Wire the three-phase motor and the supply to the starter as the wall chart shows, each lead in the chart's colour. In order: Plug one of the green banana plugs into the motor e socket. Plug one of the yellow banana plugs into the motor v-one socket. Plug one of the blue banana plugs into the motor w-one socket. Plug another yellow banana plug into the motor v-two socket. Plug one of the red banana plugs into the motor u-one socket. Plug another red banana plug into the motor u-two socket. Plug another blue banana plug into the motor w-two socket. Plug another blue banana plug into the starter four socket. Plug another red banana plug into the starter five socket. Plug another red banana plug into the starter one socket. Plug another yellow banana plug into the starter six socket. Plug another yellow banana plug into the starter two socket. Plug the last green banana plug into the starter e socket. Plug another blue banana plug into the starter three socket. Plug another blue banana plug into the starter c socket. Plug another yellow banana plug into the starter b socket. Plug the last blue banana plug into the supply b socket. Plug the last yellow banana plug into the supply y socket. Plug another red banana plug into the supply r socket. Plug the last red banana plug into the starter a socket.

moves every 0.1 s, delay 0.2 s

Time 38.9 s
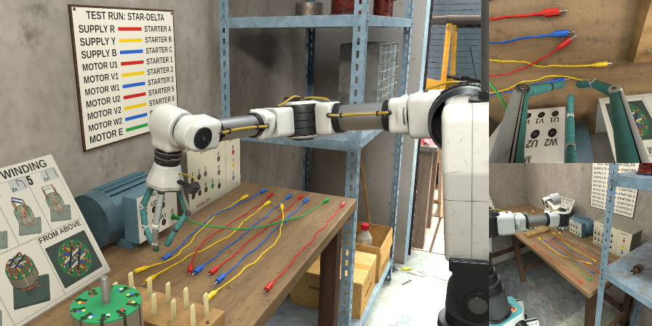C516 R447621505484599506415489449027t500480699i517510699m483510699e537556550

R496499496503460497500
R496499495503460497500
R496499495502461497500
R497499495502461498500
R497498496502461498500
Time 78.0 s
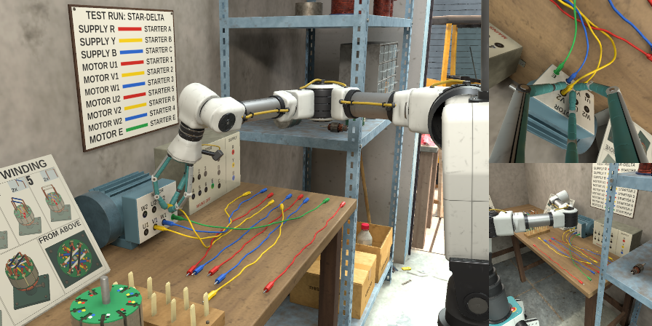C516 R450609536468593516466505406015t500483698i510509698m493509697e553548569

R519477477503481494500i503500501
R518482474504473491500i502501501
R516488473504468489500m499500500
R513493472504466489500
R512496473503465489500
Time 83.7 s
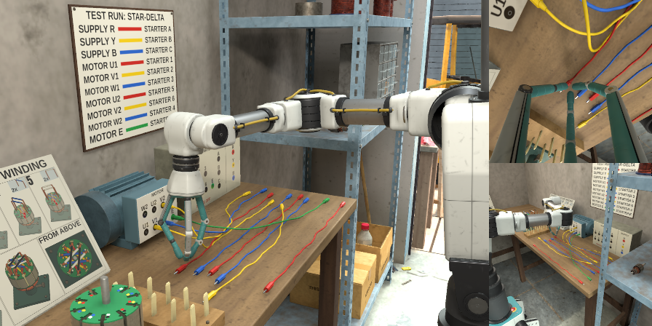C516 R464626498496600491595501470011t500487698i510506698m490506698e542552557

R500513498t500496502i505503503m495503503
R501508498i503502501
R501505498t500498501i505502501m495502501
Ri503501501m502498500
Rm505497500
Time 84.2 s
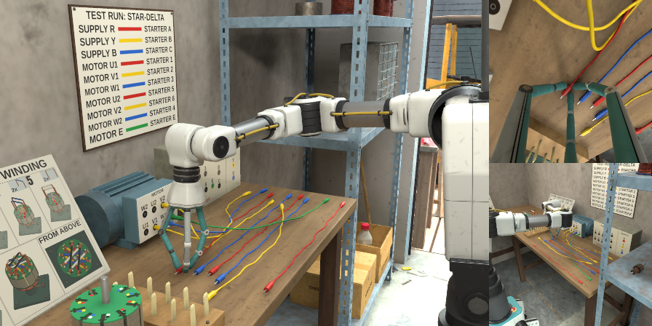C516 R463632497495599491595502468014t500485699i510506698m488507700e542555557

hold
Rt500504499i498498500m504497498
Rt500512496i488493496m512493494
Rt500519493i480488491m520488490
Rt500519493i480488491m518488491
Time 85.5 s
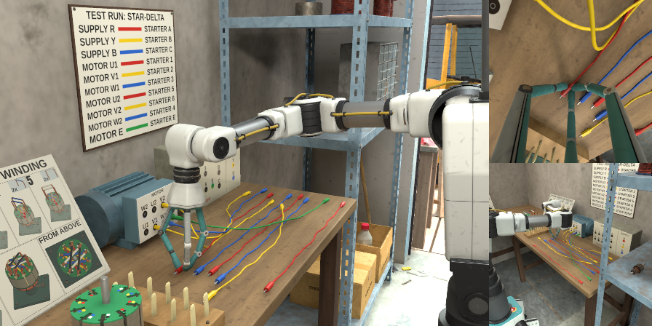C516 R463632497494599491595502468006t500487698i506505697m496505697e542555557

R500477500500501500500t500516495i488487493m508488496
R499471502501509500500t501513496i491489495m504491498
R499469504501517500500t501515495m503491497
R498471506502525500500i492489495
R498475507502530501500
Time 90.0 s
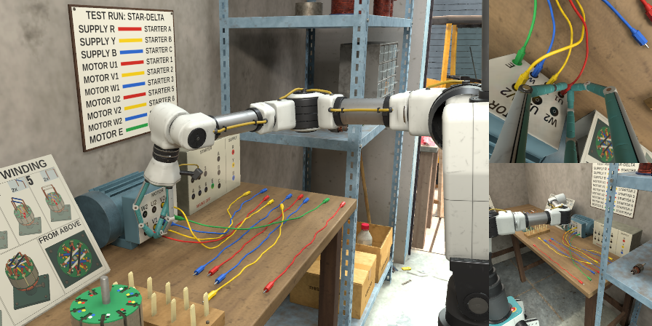C516 R442621519480597511470504405006t500486698i506504697m495503698e539552554

R500498500t500505498i496495498m501497499
R501498499t500499500i501500500m499500500
R502499499502501503500t500499500i501500500m499500500
R503500498504502507500t500499500i501501500m498501500
R505502498505503509500t500499500i501501500m498501500e509503511
R505502497504503510500m498500500e509503511
Rm499500500
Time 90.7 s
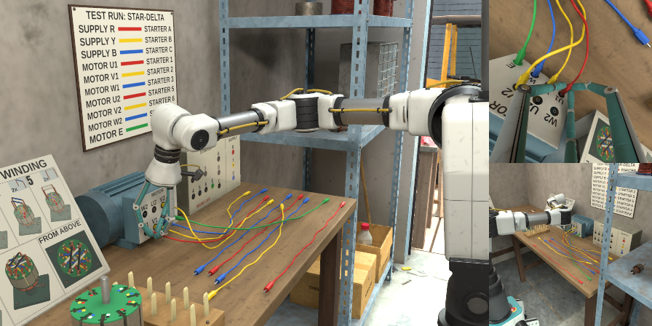C516 R442621519477596513469505405010t500483699i508505698m494505698e540552555

Rt500501500
R501499499501500501500t500502500
Rt500501501i502500502m500500501
R501499499t500504500i500499502m501499501
Rt500499500m502498501
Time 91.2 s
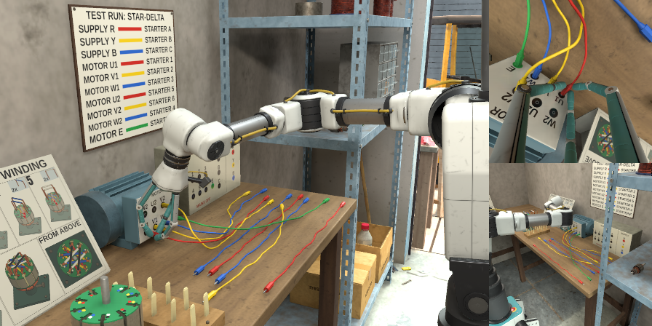C516 R443621519469594517466505406012t500483699i509506698m492505698e542552558

Ri496498500m498500500
Ri496497500
Ri496497500
Rt500501500i499499499m501499500
Rt500509497i490494495m511493496
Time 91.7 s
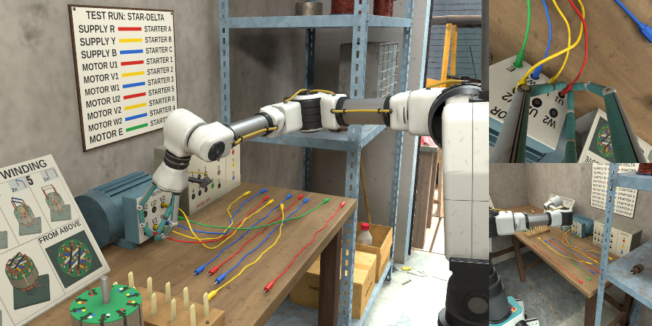C516 R443621519469593517466506406012t500483699i508505700m491506699e542552558

Rt500513496i485491493m516491494
Rt500513495i484490492m515491493
Rt500515495i481488491m515489493
Rt500517494i478486489m517487491
Rt500518494m518486491
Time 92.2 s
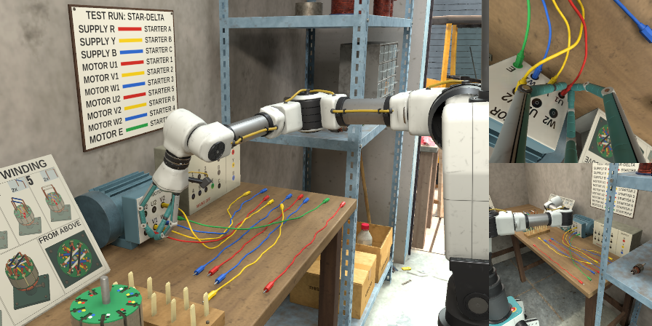C516 R443622519469593517466506406006t500485698i505504699m495504698e542552558

Rt500518493i477485488m518486490
Rt500519493m518485490
Rm519485490
Rt500523491i472482484m524482486
R499498499t500530487i464477477m531477480
R497498499t500533484i460475473m535475476
R496498500t500533485
R494498501i460474473
R493498503i461474473m534474476
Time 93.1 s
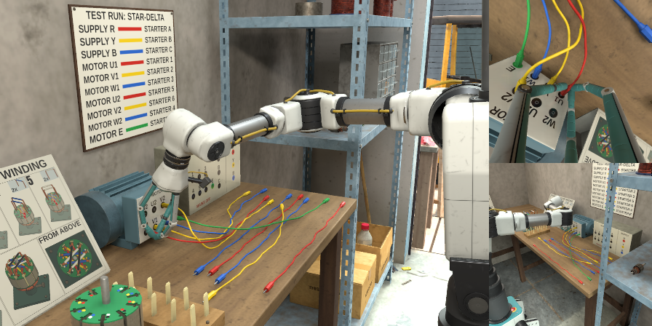C516 R443621519469593517466506406004t500487697i505504698m497504697e542552558

R492498503
R492498504
R492497504
R494498502m533474477
hold
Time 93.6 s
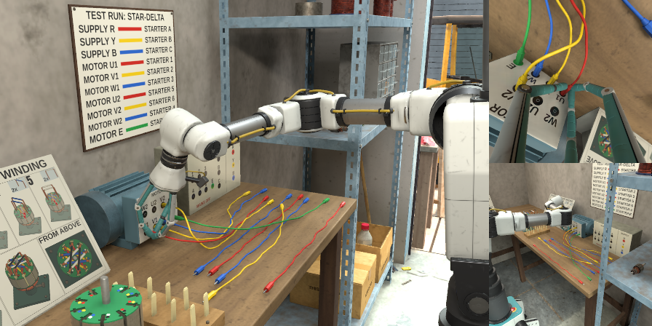C516 R441621520469594517466506406004t500487697i505504698m497504697e541552556

hold
R498498500t500525490i469479481m525480484
R500498499t500509497i489492495m509493496
R500498499t500499500i501500500m500501500
R500498499t500499500i501501500m499501500
Rt500499500i501501500m499500500
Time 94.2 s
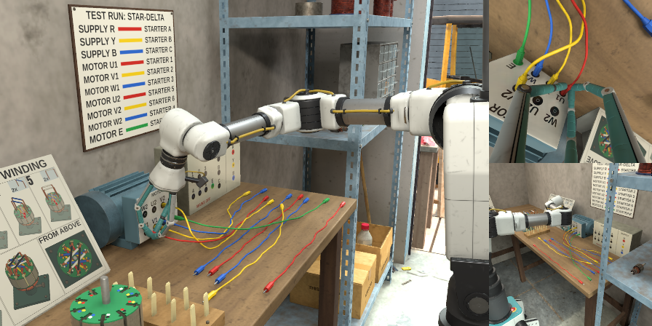C516 R441621520469594517465506406005t500486697i506504698m497504697e541552556

Rt500499500i501501500m498500500
Rt500498500i501501500m497501500
R502498498
R507490495t500498500i501501500m498501500
R514481492500499499500t500498501i507504500m492503501
R522472487501491497500t500498501m491503501
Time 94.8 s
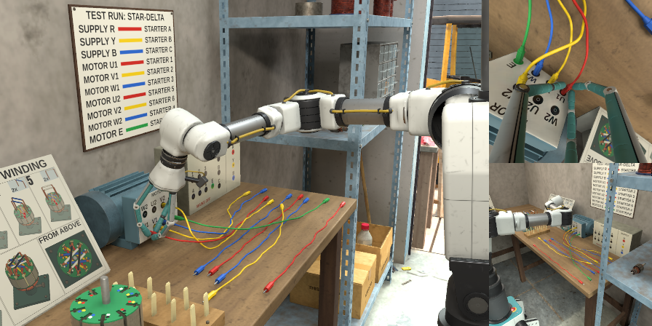C516 R441621520469593517466506406013t500482698i509506699m494506698e542552557

R529468482502482494500t500500501i506503500
R532470480503473491500m496501501
R533475481503468489500
R531481481503465488500e506482507
R530486482502463489500
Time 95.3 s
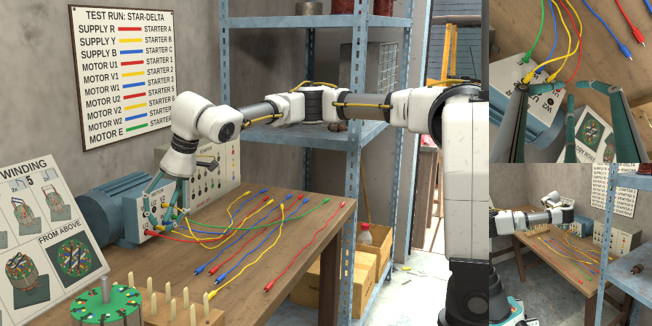C516 R451611514471595514483509402026t500480699i517510699m484509699e544547561

R529490483501463489500
R528493483500462490500
R528496483500462491500
R527499483499462492500
R527503484499462493500
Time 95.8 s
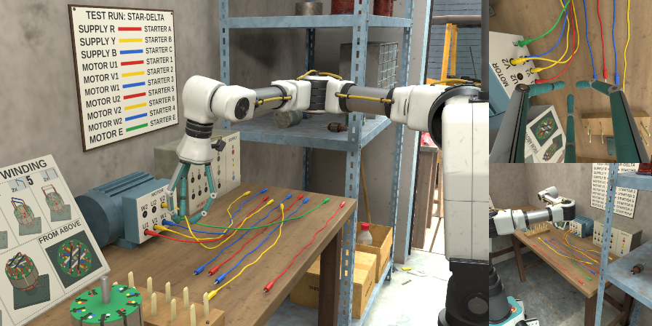C516 R464606507481598504537511408026t500480699i517510699m483510699e547541564

R526508484498462494500e505504505
R525513485498463495500
R524517486498466496500
R520521488498472498500
R515523490499479499500
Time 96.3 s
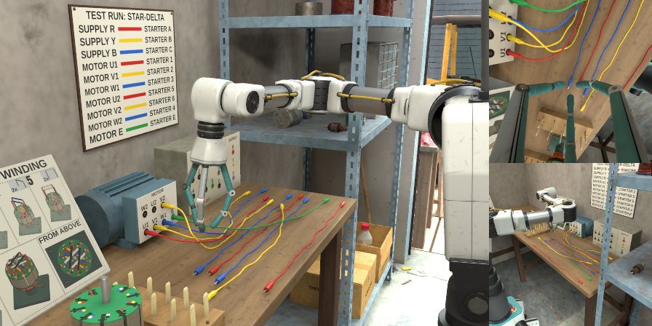C516 R476608500492600495582504443026t500480699i517510699m483510699e549542566

R510525492499488500500
R507525495
R504518497
hold
hold
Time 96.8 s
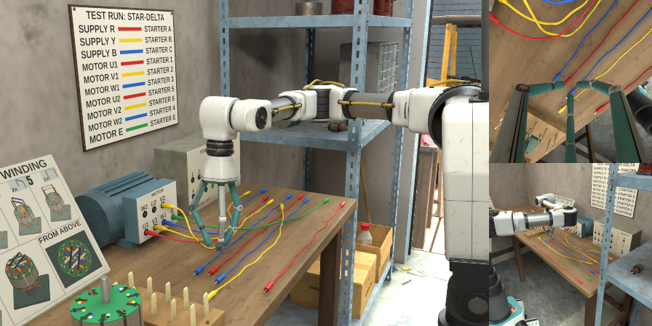C516 R483618496496599491595501469026t500480699i517510699m483510699e551549567

hold
R499509498t500501500i499499500m502499500
R498519497501500500500t500504500i497497500m504498500
R498527496
R498527496t500500501i499499500m501499500
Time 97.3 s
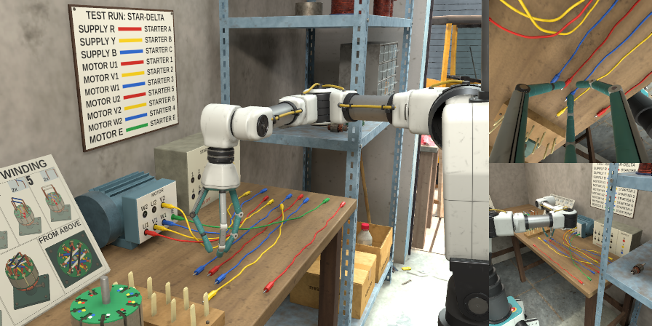C516 R483622496495599491595501469025t500481699i516510699m484509699e551550568

R499523497t500505499i493496498m508496498
R500517497t500501500i499500500m501500500e499507498
R500510498t500505498i494497498m506496498
Rt500499501i503501502m496502501
Ri504502502m495501501
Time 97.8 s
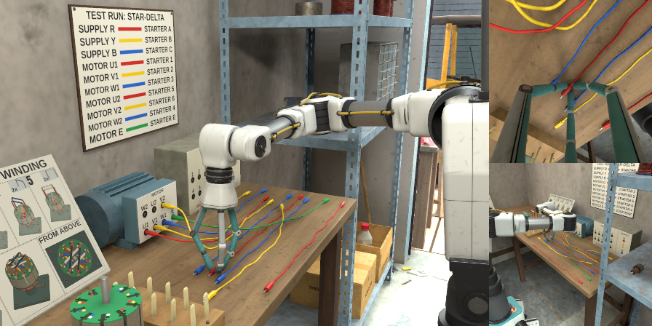C516 R482632495496600492595502469013t500485699i511506698m490507699e550556566

Rt500500501i501500501m500498500
Rt500507497i491494497m512492496
Rt500514494i483489493m522487491
Rt500518493i480487491m521487490
Rt500518494m514488493
